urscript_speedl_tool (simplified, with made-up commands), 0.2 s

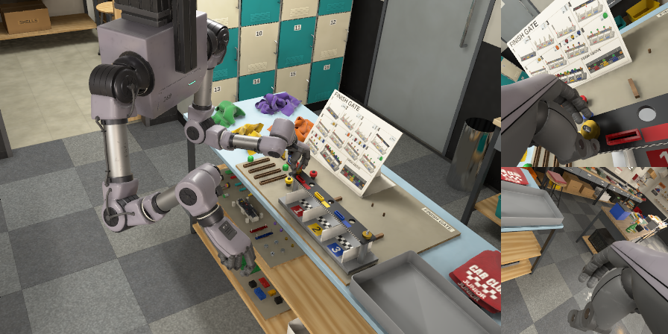R -1 879 854, 0 100 0, 87 0 -50, 43, tips 15 18 124, 23 76 125, 5 76 125, -11 40 65, -27 38 59. L 224 1034 1509, -1 100 -1, -67 -2 -74, 32, tips 15 -24 125, 23 -70 125, 5 -70 125, -11 -40 66, -27 -37 59. Base. Camera 1203, 2 57 82, 100 -4 0

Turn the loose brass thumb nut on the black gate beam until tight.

right: speedl(in_tool([0.000, 0.000, 0.000, 0.00, 0.00, 0.00]), a=5)
right: rq_move(143)
right: set_thumb([0.000, 0.000, 0.000])
right: set_index([0.000, 0.000, 0.000])
right: set_middle([0.000, 0.000, 0.000])
right: set_ring([0.000, 0.000, 0.000])
right: set_little([0.000, 0.000, 0.000])
left: speedl(in_tool([-0.002, 0.002, 0.018, 0.03, 0.00, -0.67]), a=5)
left: rq_move(171)
left: set_thumb([0.000, 0.000, 0.000])
left: set_index([0.000, 0.000, 0.000])
left: set_middle([0.000, 0.000, 0.000])
left: set_ring([0.000, 0.000, 0.000])
left: set_little([0.000, 0.000, 0.000])
set_base([0.000, 0.000, 0.00])
